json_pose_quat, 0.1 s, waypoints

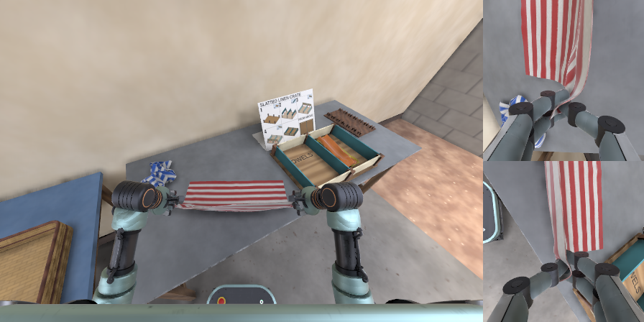R 425 -206 162, 39 19 -90, 92 0 39, 0, tips 0 -3 145, 12 4 148, -12 1 146. L 426 265 162, 39 0 -92, -92 0 -39, 0, tips 0 2 143, 12 -1 146, -12 -1 146. Base. Head 0 48. Camera 130 0 735, 67 0 -74, 0 -100 0
{"right": {"position": [0.425, -0.206, 0.162], "rotation": [0.077, 0.675, 0.704, 0.205], "gripper": 0.000, "thumb": [0.000, -0.003, 0.145], "index": [0.012, 0.004, 0.148], "middle": [-0.012, 0.001, 0.146]}, "left": {"position": [0.426, 0.265, 0.162], "rotation": [0.141, -0.692, 0.694, -0.141], "gripper": 0.000, "thumb": [0.000, 0.002, 0.143], "index": [0.012, -0.001, 0.146], "middle": [-0.012, -0.001, 0.146]}, "base": [0.000, 0.000, 0.000], "head": [-0.001, 0.838]}

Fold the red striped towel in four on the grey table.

{"right": {"position": [0.425, -0.206, 0.163], "rotation": [0.078, 0.675, 0.704, 0.207], "thumb": [0.000, 0.026, 0.125], "index": [0.012, -0.023, 0.132], "middle": [-0.012, -0.022, 0.133]}, "left": {"rotation": [0.141, -0.692, 0.694, -0.140], "thumb": [0.000, -0.023, 0.127], "index": [0.012, 0.021, 0.132], "middle": [-0.012, 0.022, 0.132]}, "head": [-0.001, 0.832]}
